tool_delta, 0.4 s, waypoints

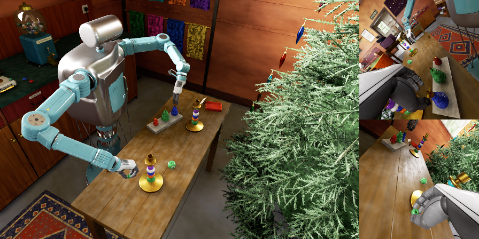R -195 934 667, 0 100 -1, 88 0 48, 11, tips 16 33 124, 24 59 125, 6 59 124. L 31 861 1223, 1 100 1, 16 -1 99, 32, tips 17 -23 125, 24 -72 125, 6 -68 124. Base. Camera 1010, 4 64 77, 100 -6 0

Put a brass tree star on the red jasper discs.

R593578476499501500489t502508498i500495499m500498499 L471524505500500453501t498500500i500501500m500498500
